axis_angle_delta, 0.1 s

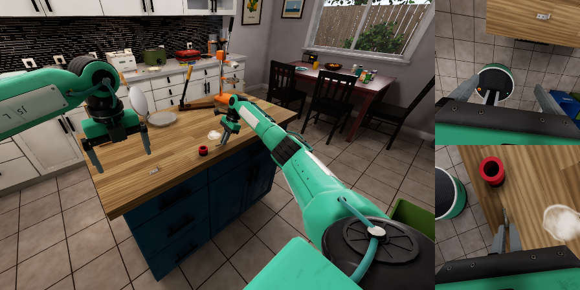R 716 -552 29, 7 35 -93, 98 -18 0, 8. L 571 -93 249, 0 0 -100, 0 -100 0, 110. Camera 127 -57 560, 64 -50 -58, -61 -79 0

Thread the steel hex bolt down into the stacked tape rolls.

right position: -0.1 0.8 2.3; rotation: -0.88 0.14 0.45 10.8; gripper: 0.0
left position: 0.0 0.0 0.0; rotation: -0.71 -0.71 -0.04 0.1
